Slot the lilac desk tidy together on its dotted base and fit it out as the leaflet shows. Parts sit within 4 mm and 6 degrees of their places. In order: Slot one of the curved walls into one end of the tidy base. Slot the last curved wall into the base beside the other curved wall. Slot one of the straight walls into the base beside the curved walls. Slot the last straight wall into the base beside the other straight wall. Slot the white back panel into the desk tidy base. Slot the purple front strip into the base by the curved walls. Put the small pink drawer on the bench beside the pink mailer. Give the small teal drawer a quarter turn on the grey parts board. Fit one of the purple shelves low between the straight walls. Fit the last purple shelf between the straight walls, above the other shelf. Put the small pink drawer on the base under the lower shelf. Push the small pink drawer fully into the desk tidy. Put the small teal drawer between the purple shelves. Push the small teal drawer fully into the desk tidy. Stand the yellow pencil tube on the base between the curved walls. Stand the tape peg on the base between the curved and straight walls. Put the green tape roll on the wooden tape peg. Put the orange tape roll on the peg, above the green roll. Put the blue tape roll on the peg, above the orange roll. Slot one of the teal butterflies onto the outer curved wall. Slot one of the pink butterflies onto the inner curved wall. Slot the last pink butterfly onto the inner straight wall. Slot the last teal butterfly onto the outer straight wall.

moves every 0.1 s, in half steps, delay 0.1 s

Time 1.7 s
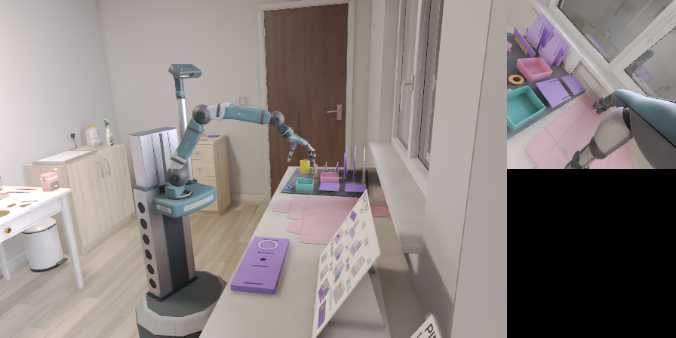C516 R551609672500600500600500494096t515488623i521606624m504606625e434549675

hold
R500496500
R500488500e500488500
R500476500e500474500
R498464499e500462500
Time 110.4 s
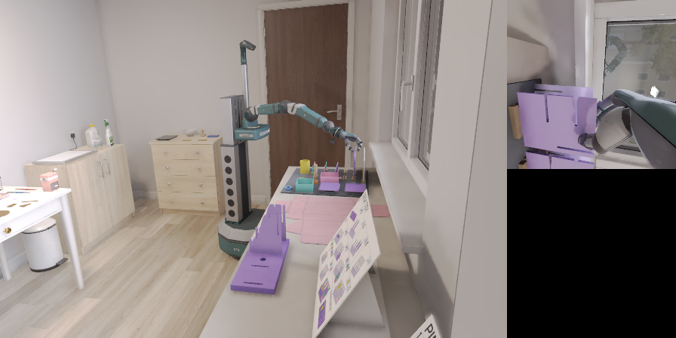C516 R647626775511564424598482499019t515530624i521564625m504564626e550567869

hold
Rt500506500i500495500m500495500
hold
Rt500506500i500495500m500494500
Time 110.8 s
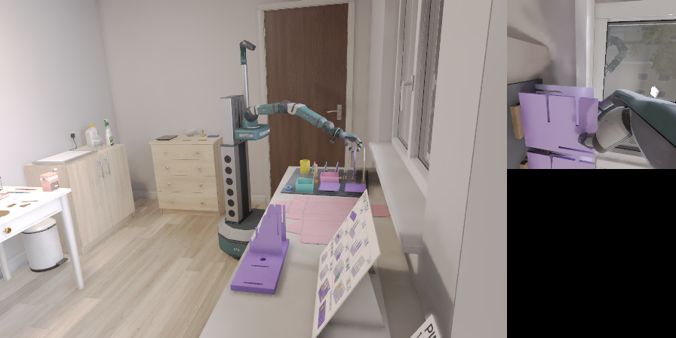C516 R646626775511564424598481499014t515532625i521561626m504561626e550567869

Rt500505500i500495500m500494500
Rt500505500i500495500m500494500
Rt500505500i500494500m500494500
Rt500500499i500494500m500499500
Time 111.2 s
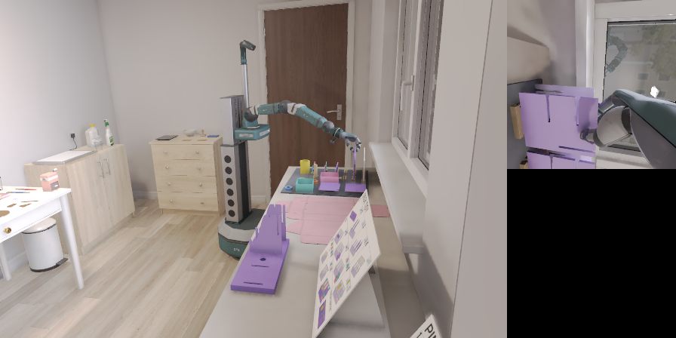C516 R646626775511564424598481499002t515538625i521556626m504555626e550566869

Rt501508497i499496498m500497498
Rt502516494i499493496m500496497
Rt502522492i499491495m501495497
Rt502519493m501494497
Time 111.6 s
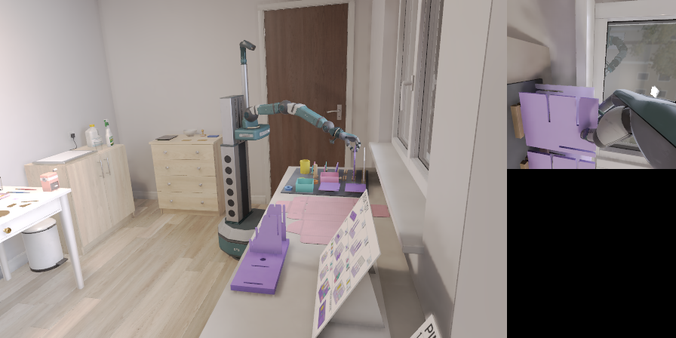C516 R646626775511564424598482498000t515539624i521554625m504554625e550566869

Rt502517493i499489495m501493496
R503500502m500492496
hold
hold
hold
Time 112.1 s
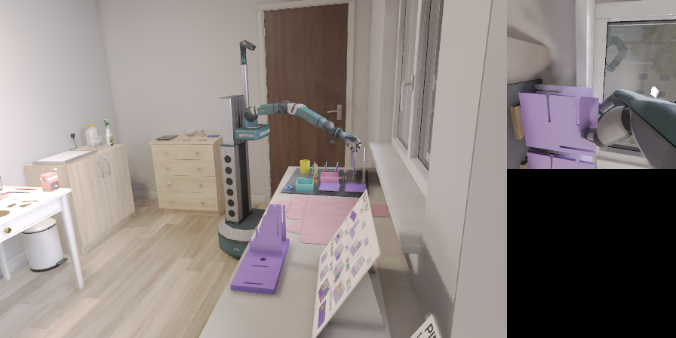C516 R647626775511564424598482499000t515540624i521554625m504554625e550567869

hold
R500498503
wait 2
R502500501500500500500
hold
R502498501
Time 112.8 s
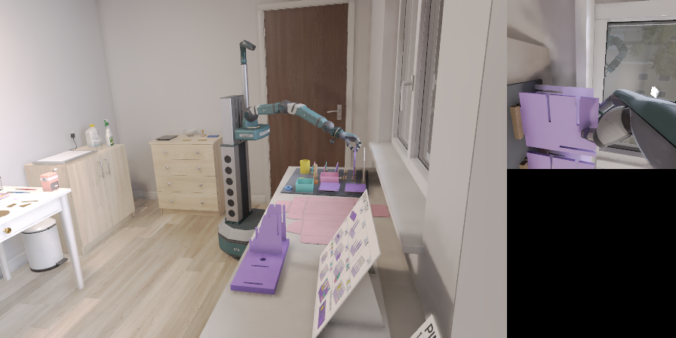C516 R647625775511564424598482499000t515540624i521554625m504554625e550566869

R500482500
R500462500
R500448500
R500438500
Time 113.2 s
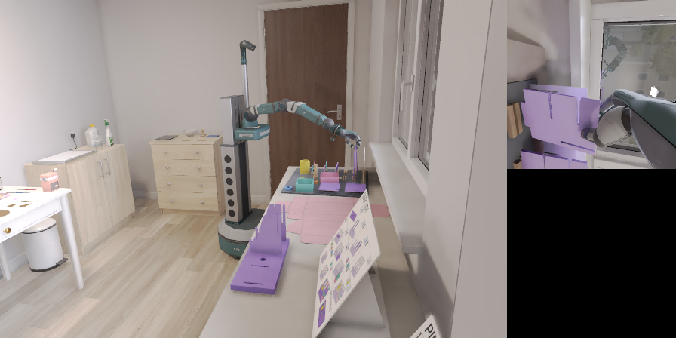C516 R647620775511564424598482499000t515540624i521554625m504553625e549564869

R500422500
R500406500
R499398502
R494400501
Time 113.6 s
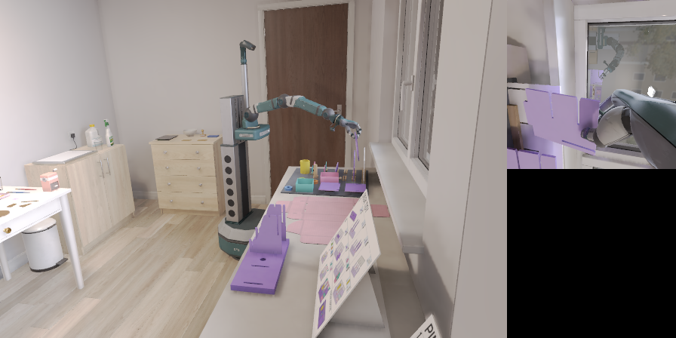C516 R647602775511564424598481499000t515540624i521554625m504553625e548556871

R473412503500502503500
R447430509501502506500
R424460514501502508500
R408486518502504511500
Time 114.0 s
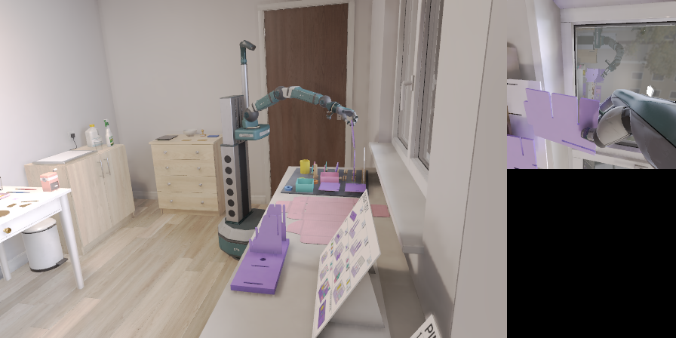C516 R639585777509564424599484498000t515540624i521554625m504553625e543542874

R401500518504504512500
R404508518504504512500
R422536513503504510500
R445562508504504508500
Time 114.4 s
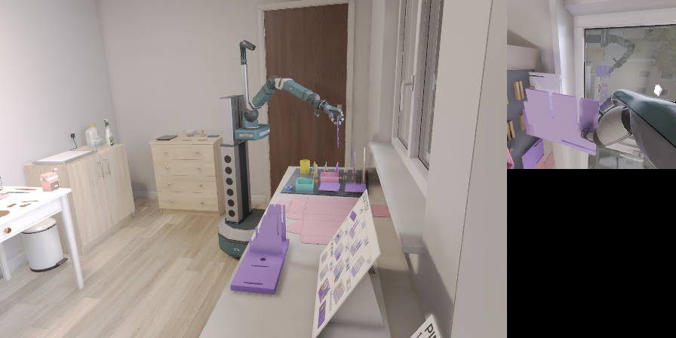C516 R620585781502566425600491495000t515540624i521554625m504553625e531525880

R470568501
R490554497500500503500
R496532499
R498512499
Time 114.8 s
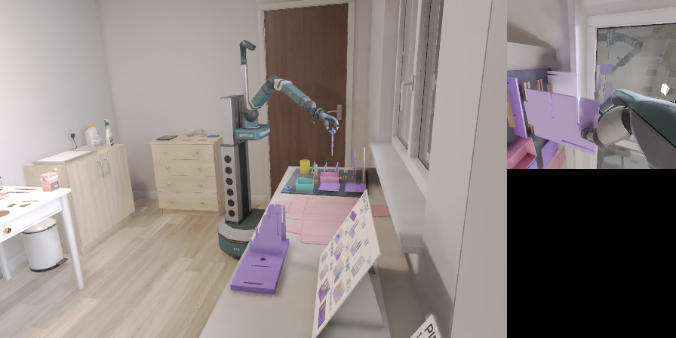C516 R613598782498567426600495494000t515540624i521554625m504553625e530524879

hold
hold
B500500501
B500500504
Rt501517494m501494497 B500500509
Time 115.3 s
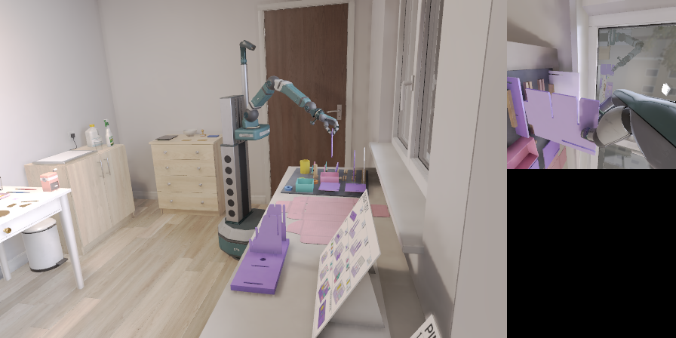C516 R613599782498567426600495494000t515540624i521554625m504553625e530525879

B500500516
B500500523
R500500503 B500500529
B500500534
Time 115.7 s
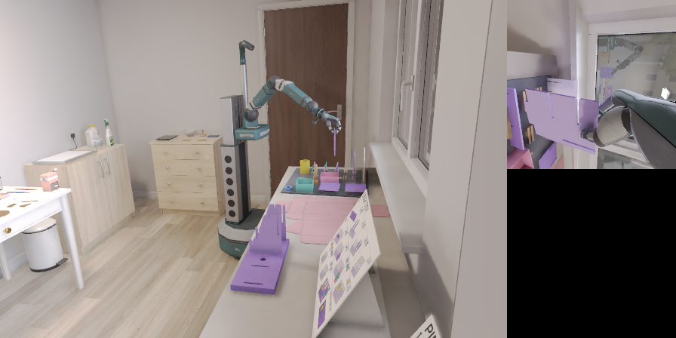C516 R619599788502567426600495498000t515540624i521554625m505553625e533525882

B500500540
R502498501 B500500546
B500500552
B500500556
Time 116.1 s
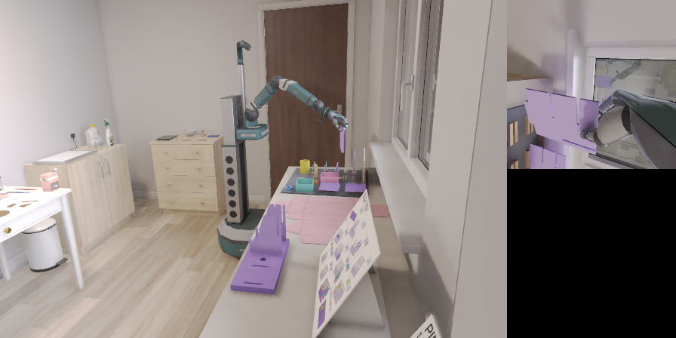C516 R636599807511567426599495510000t515540624i521554625m505553625e538525889

R500500500 B500500561
B500500565
B500500569
R500500503 B500500573
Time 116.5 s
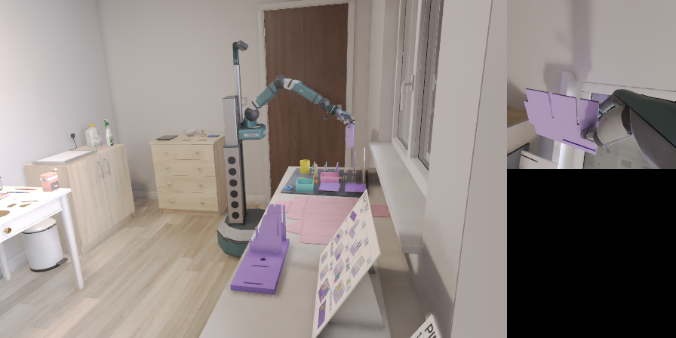C516 R656599839524567430596495528000t515540624i521554625m505553625e545525902

B500500576
B500500579
B500500580
B500500582
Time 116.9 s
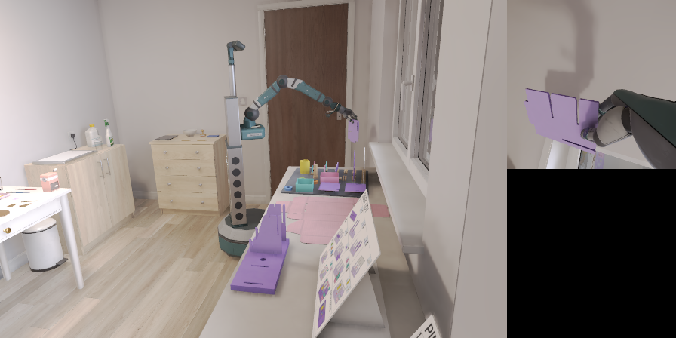C516 R672599884540567437587495550000t515540624i521554625m505553625e550525919

B500500584
B500500584
B500500583
B500500584
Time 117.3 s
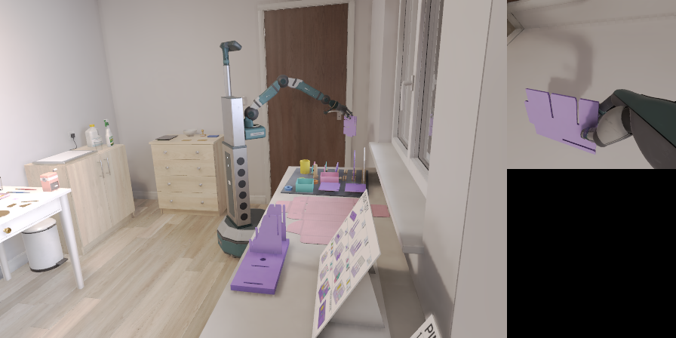C516 R677599935554567449571495570000t515540624i521554625m505553625e550525938

B500500583
B500500582
B500500580
B500500577
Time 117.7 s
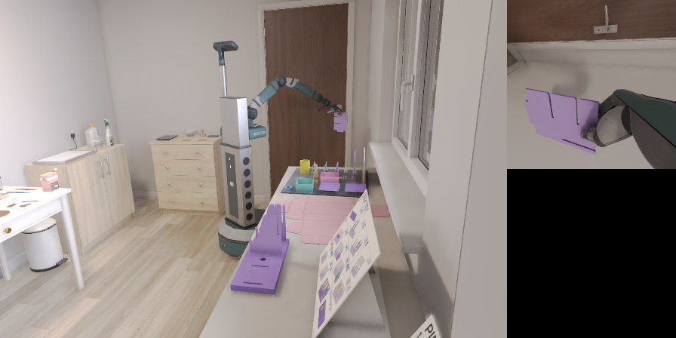C516 R670599987565567464551495586000t515540624i521554625m505553625e546525957

B500500574
B500500570
B500500567
R500500500 B500500563
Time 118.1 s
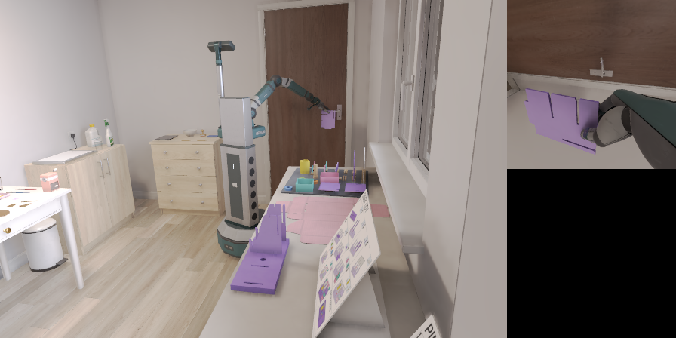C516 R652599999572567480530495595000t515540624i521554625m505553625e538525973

B500500558
B500500553
Rt501518493i500490496 B500500548
R500500500 B500500543
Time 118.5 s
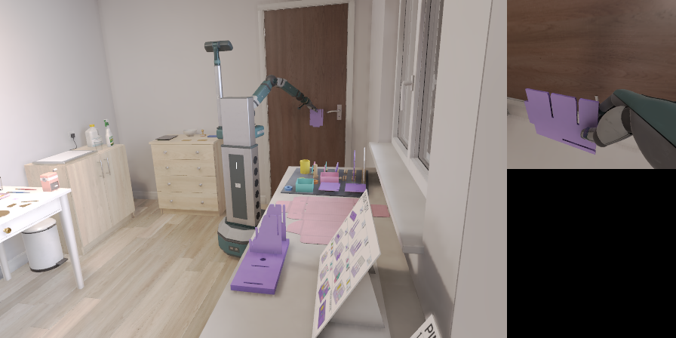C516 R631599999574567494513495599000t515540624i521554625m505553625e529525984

B500500537
R501500498 B500500532
Ri499491497 B500500525
B500500519
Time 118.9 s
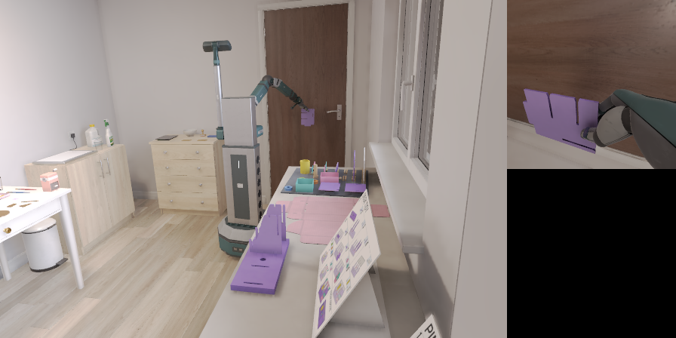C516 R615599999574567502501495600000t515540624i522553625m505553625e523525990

B500500512
R501498498 B500500506
B499500501
B495500500
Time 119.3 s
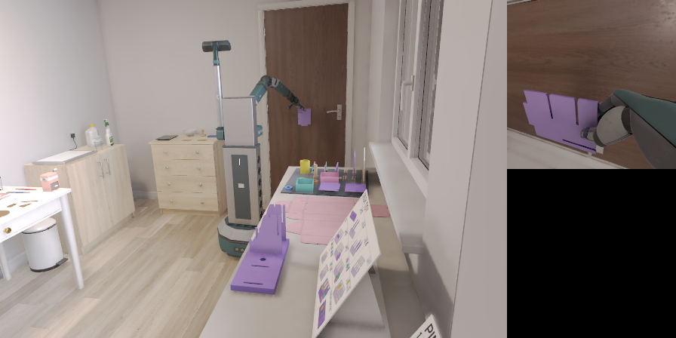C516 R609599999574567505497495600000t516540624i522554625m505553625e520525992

R500500500 B491500500
B487500500
B483500500
B479500500
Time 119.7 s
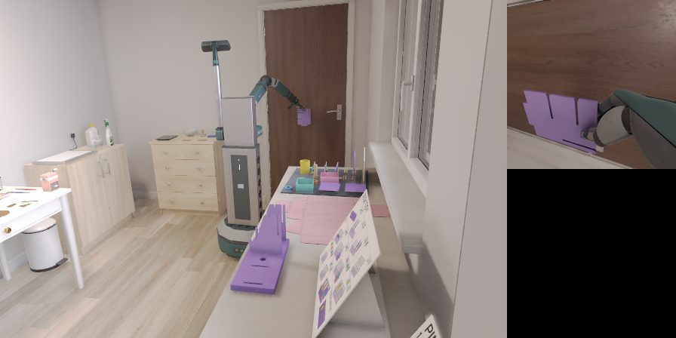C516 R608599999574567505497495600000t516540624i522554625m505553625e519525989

B475500500
B470500501
B467500501
B463500501
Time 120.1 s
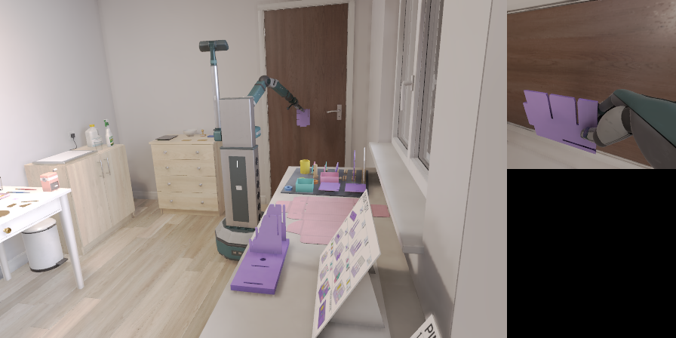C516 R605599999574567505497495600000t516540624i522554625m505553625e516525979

B460500501
B456500502
B453500502
B450500502
